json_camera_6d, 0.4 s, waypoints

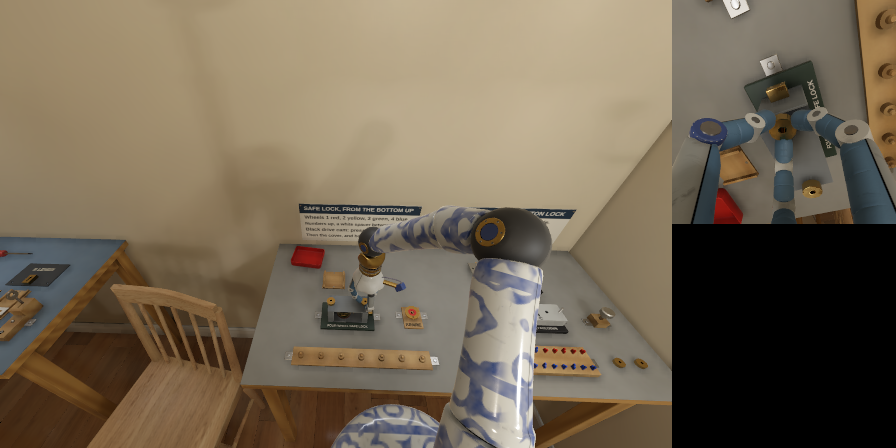R 91 236 832, 0 77 64, -80 39 -47, 18, tips 0 -17 146, 14 8 146, -16 9 146. Base. Camera 803, 0 -77 -64
{"arm": {"position": [0.091, 0.236, 0.832], "rotation": [0.606, 0.511, -0.610, -0.796, 0.386, -0.467], "gripper": 0.018, "thumb": [0.000, -0.017, 0.146], "index": [0.014, 0.008, 0.146], "middle": [-0.016, 0.009, 0.146]}, "base": [0.000, 0.000, 0.000]}

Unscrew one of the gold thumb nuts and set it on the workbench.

{"arm": {"position": [0.091, 0.234, 0.832], "rotation": [1.000, -0.005, 0.016, 0.016, 0.647, -0.762], "gripper": 0.004, "thumb": [0.000, 0.000, 0.137], "index": [-0.009, -0.005, 0.131], "middle": [0.006, -0.004, 0.132]}, "base": [0.000, 0.000, 0.000]}
